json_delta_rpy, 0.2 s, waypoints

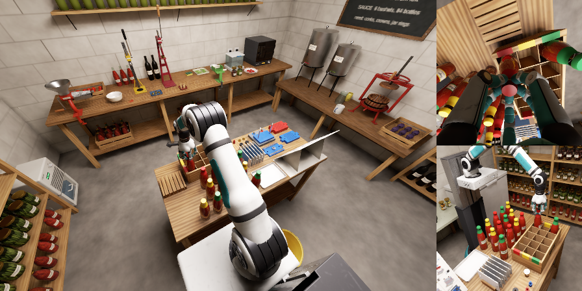R 683 2 237, 0 -1 -100, 30 -95 1, 21, tips 0 -18 146, 17 -5 146, 11 15 146, -11 15 146, -17 -5 146. Base. Camera 16 149 1010, 61 -33 -72, -47 -88 0

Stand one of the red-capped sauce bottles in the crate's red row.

{"arm": {"position": {"x": -0.2, "y": -0.6, "z": -15.5}, "rotation": {"roll": 0.0, "pitch": -0.2, "yaw": 0.0}, "grip": 0.04, "thumb": {"thumb_x": 0.0, "thumb_y": 13.0, "thumb_z": -7.0}, "index": {"index_x": -18.0, "index_y": 5.0, "index_z": -11.0}, "middle": {"middle_x": -10.5, "middle_y": -16.0, "middle_z": -11.5}, "ring": {"ring_x": 11.0, "ring_y": -15.0, "ring_z": -11.5}, "little": {"little_x": 18.5, "little_y": 5.5, "little_z": -11.5}}}
